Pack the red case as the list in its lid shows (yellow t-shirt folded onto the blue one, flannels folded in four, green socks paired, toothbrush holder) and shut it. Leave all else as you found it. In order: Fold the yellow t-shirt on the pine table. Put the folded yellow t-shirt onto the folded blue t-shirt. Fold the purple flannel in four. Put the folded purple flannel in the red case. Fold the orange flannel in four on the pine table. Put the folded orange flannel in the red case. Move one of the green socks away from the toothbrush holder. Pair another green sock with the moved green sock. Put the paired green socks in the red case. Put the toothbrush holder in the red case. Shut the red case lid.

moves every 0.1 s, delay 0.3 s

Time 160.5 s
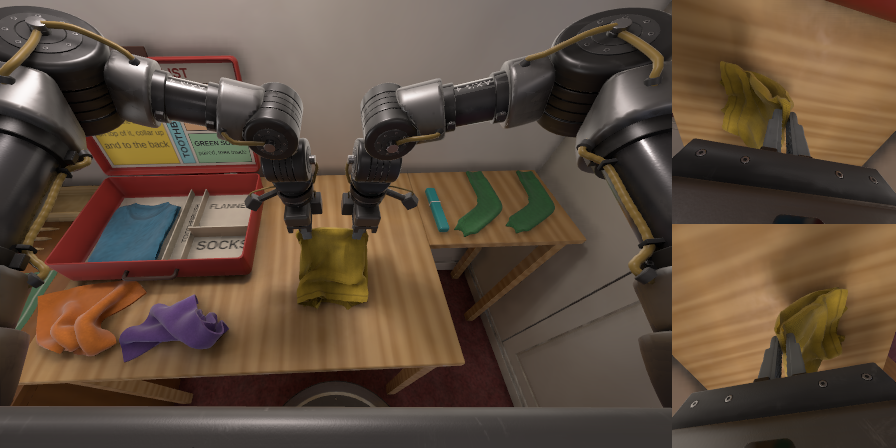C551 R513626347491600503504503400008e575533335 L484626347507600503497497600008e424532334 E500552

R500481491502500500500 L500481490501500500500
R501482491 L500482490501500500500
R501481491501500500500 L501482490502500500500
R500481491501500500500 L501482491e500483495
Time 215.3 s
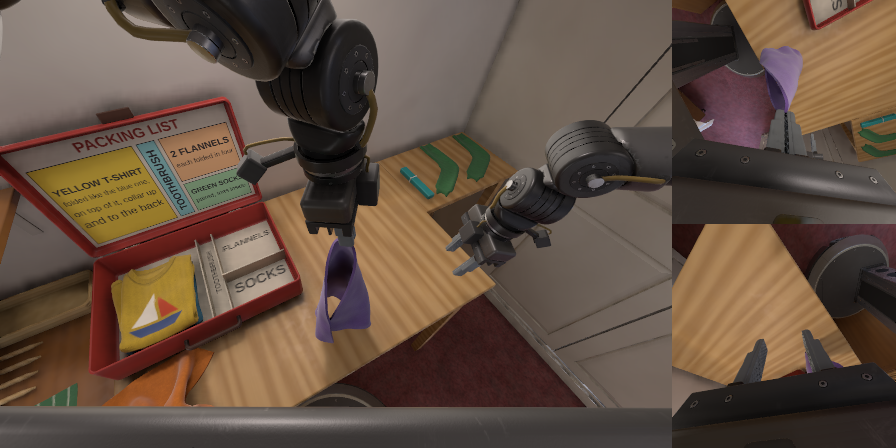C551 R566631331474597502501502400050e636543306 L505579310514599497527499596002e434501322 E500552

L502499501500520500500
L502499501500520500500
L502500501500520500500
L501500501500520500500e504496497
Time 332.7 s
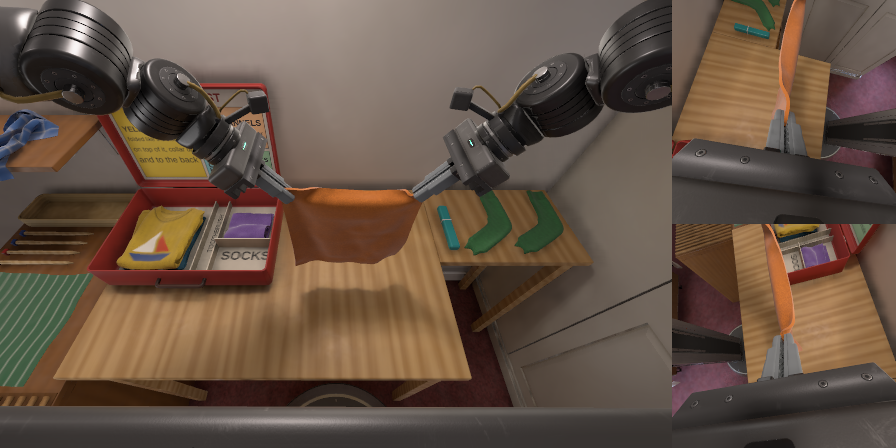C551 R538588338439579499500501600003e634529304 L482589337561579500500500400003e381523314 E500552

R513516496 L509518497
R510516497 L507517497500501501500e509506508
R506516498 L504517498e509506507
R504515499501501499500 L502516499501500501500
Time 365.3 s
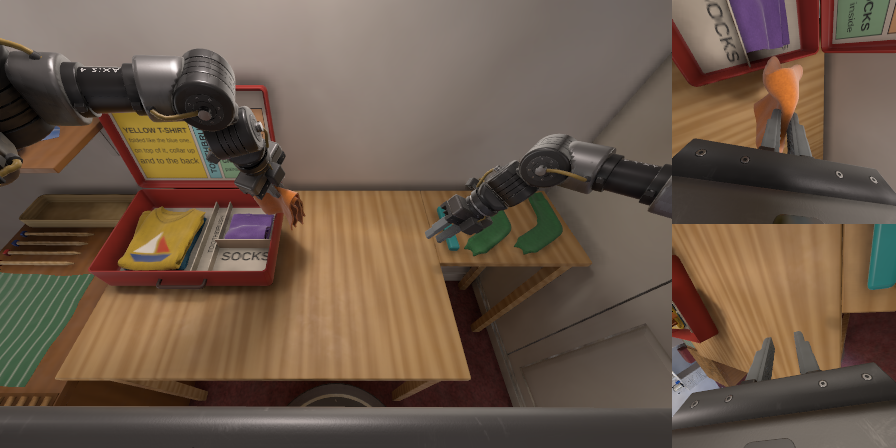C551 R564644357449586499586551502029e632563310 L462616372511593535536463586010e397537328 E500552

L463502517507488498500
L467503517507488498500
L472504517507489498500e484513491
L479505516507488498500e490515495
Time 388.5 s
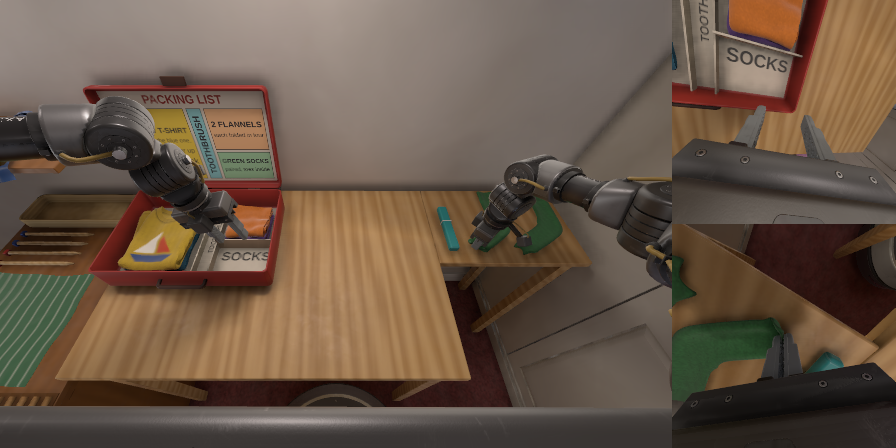C551 R608674369503600504427505432003e622576315 L441629346524597504597476500050e374544313 E500552

R503491502
R506482505
R508476506501500500500
R507476505
R507474505
R507473506501500500500
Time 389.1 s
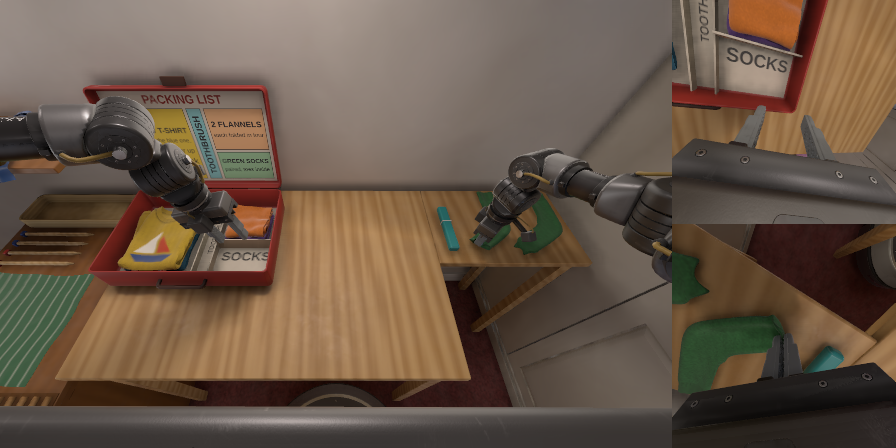C551 R610668371503600504427505432003e624573315 L441629346524597504597476500050e374544313 E500552

R507472506e505481500
R506471506
R506469506501499500500
R506468507501498499500e502479500
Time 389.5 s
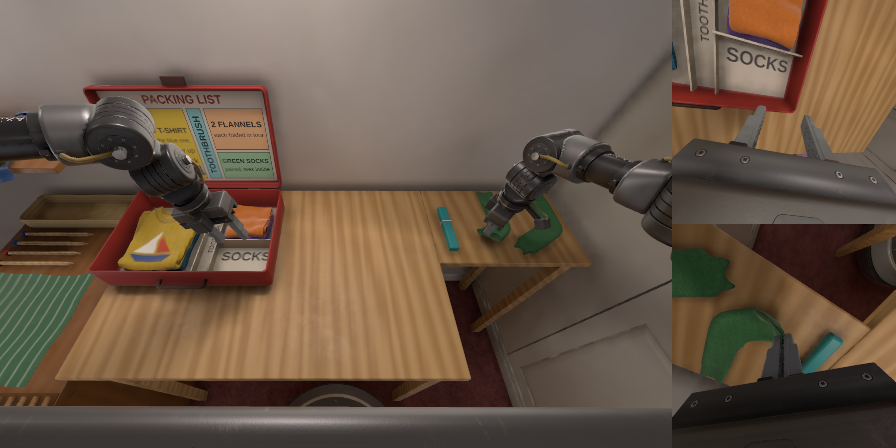C551 R613656373503600506427506432003e626566315 L441629346524597504597476500050e374544313 E500552

R507466507501497499500e501472501
R506465508501496500500e500468502
R506464507501497500500e500465500
R505462506501497500500e498466500
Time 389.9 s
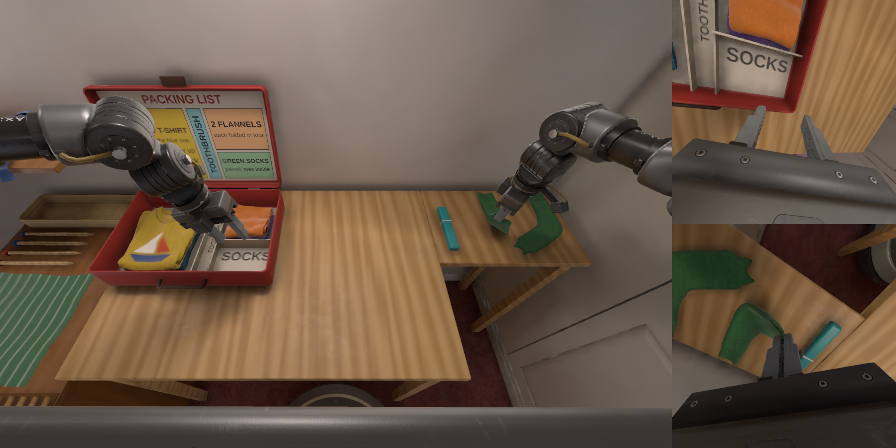C551 R616643376504600508429508430003e627557315 L441629346524597504597476500050e374544313 E500552

R505461504501497499500e498468499
R503462503501496499500e498469497
R500461501500494500500e498469495
R498459499500492500500e498472495
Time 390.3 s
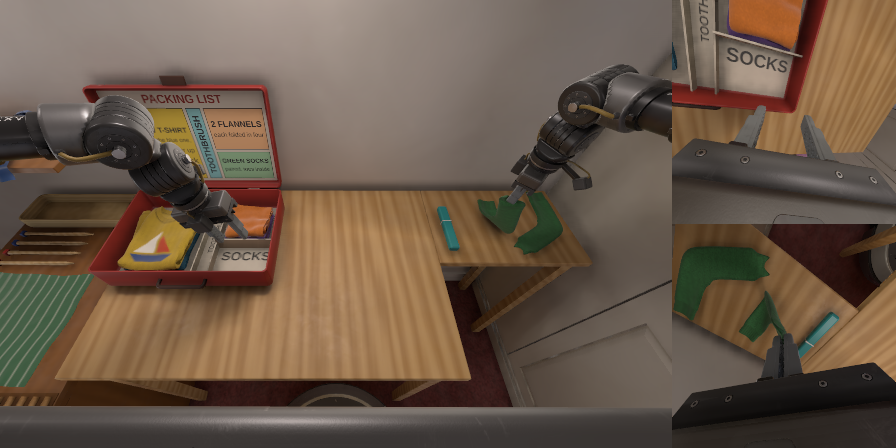C551 R618628379504599509432509427003e627543315 L441629346524597504597476500050e374544313 E500552

R495456497500490500500e497469494
R493456496500490500500e495467493
R490456495500490500500e494469494
R488460494499490500500e493472494
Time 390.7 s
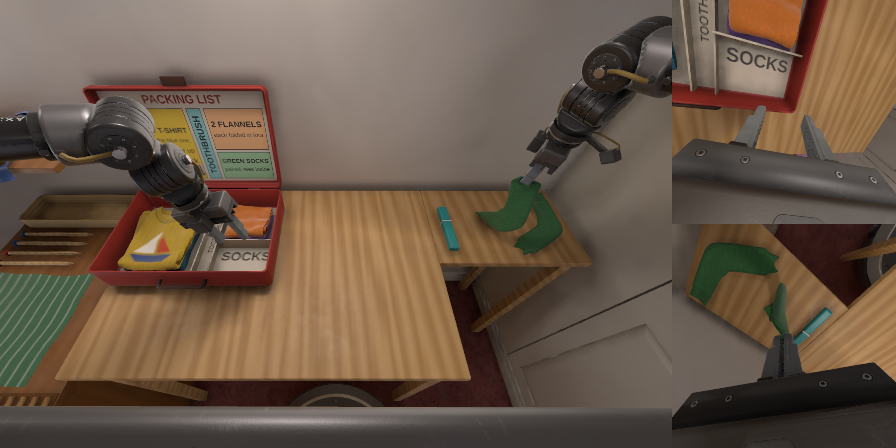C551 R617611378503599510441510420003e626530312 L441629346524597504597476500050e374544313 E500552

R487467494499489500500e494474492
R487476493500489500500e496480493
R484484492500487500500e498486494
R479489490499483500500
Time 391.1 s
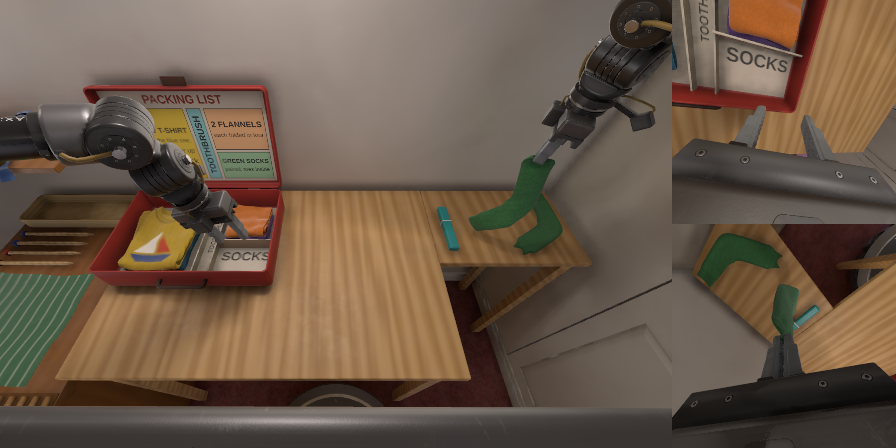C551 R613594376501599510453510412003e624518309 L441629346524597504597476500050e374544313 E500552

R472491487499481500500
R466492485499481500500
R462493483500482500500
R458494481500482500500e492483496
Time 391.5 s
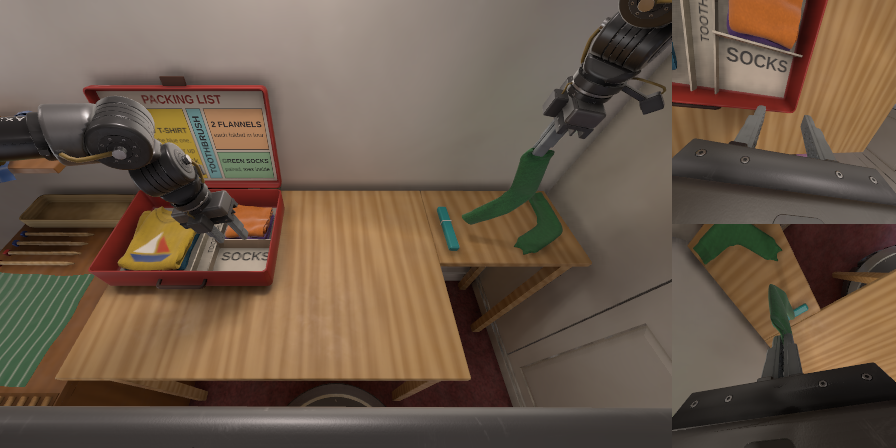C551 R604588372499599510474509404003e623513307 L441629346524597504597476500050e373544313 E500552

R455495479499481500500e489481497
R452495478499481500500e487485501
R451496478499481500500e486490504
R453497480499481500500
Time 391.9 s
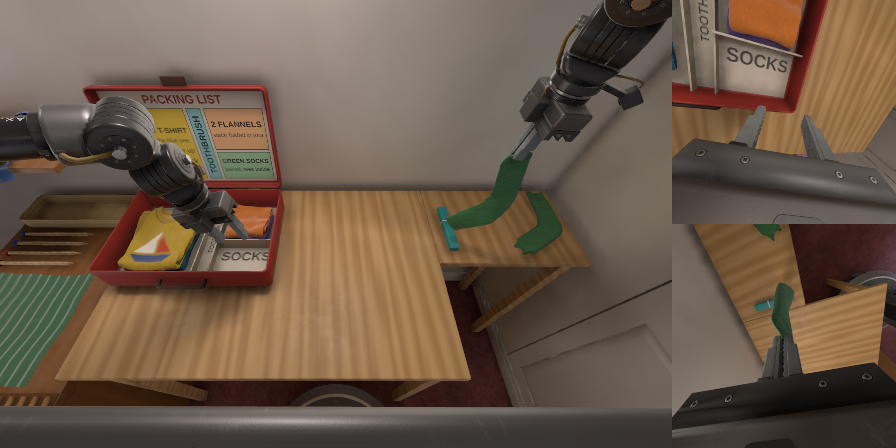C551 R587586364497600509501509400003e620507306 L441629346524597504597476500050e374544313 E500552

R455498481499481500500
R456499482500481500500
R459500483500482501500
R460500484500482501500
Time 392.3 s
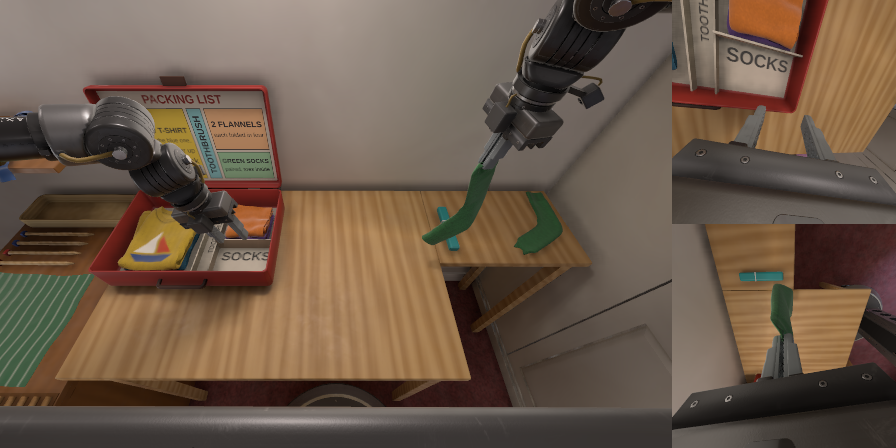C551 R568585356496600507528508404003e614503308 L441629346524597504597476500050e374544313 E500552

R462501485501482501500e481493507
R462502485501482501500e481497509
R462502485501482501500
R462502486501482501500
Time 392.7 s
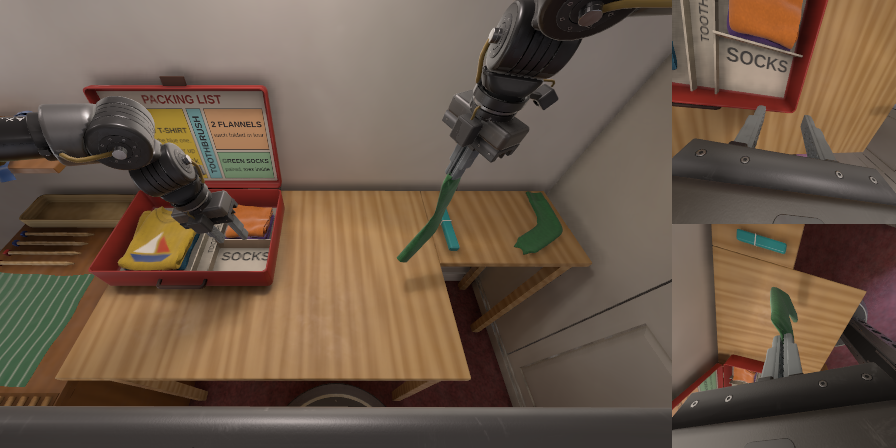C551 R551585349493600507552509415003e606501311 L441629346524597504597476500050e374544313 E500552

R463503486501482501500
R463504486501482501500
R463504487501482501500
R463505487501482501500
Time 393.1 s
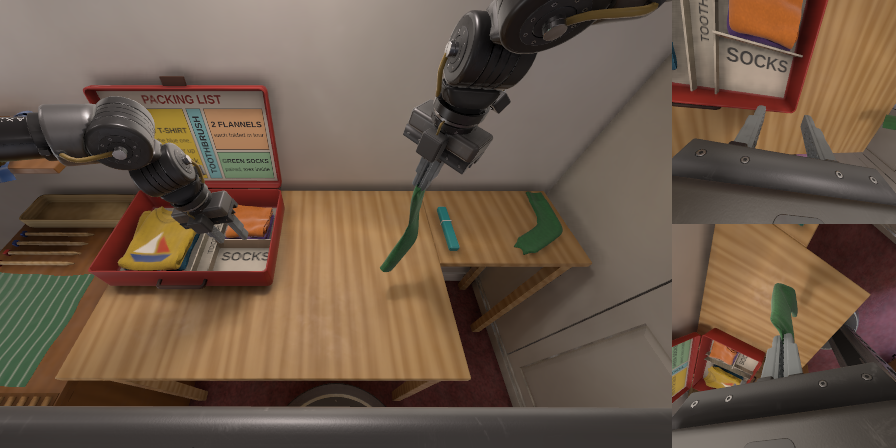C551 R535586343491599506572511432003e597500316 L441629346524597504597476500050e374544313 E500552

R463506487501482501500
R463507487501482501500e469499507
R463507488501482501500
R466507489501483500500
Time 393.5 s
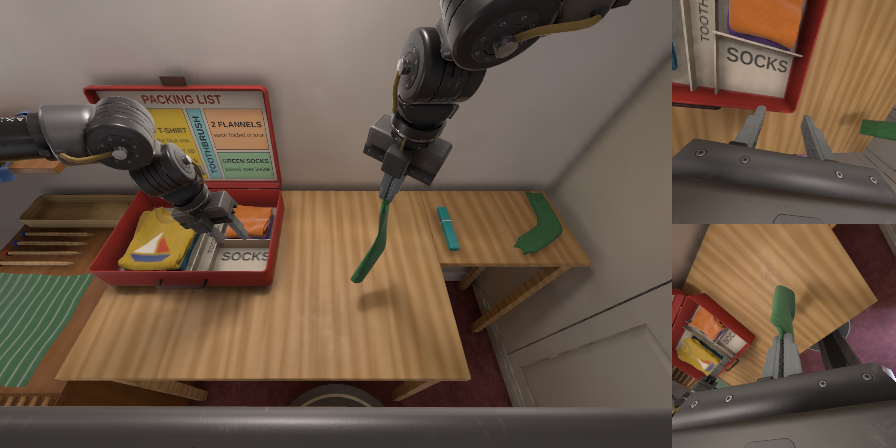C551 R519588337488599505587513453003e586501320 L441629346524597504597476500050e374544313 E500552

R478505493501489500500
hold
R500500500
R502500500500500501500
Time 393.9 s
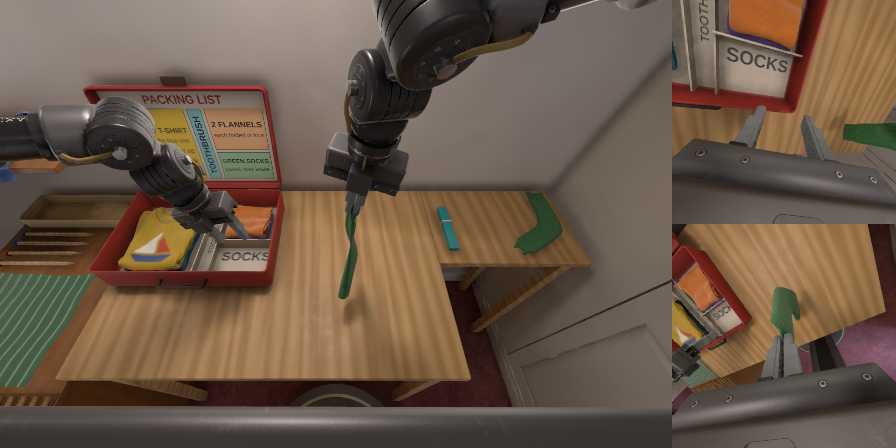C551 R506591333488599504596513474003e574501322 L441630346524597504597476500050e374544313 E500552

hold
hold
hold
hold
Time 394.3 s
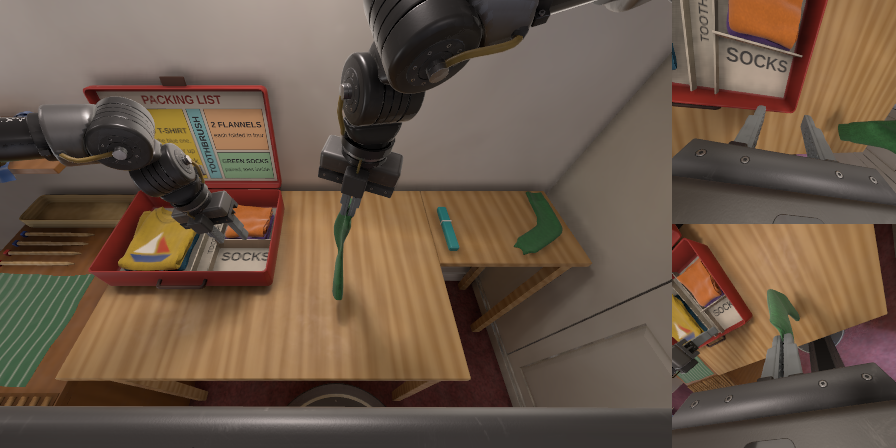C551 R506591333487599504596514474003e574501322 L441629346524597504597476500050e373544313 E500552

hold
hold
hold
hold
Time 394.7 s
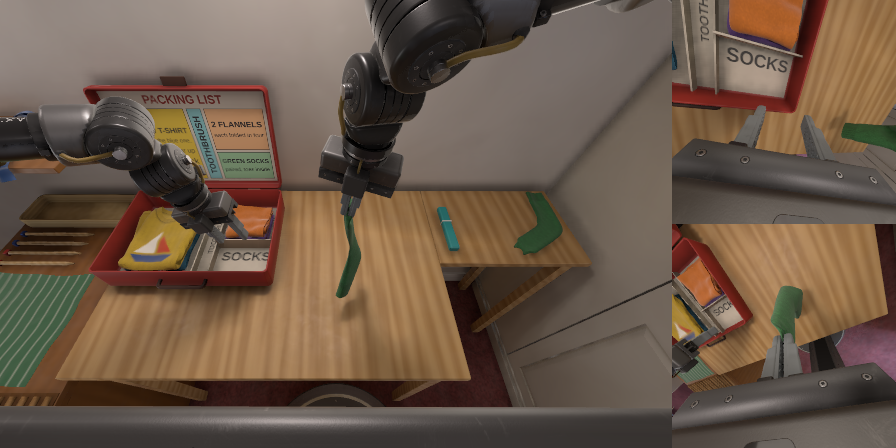C551 R506591333487599504596514474003e574501322 L441630346524597504597476500050e374544313 E500552

hold
hold
hold
hold
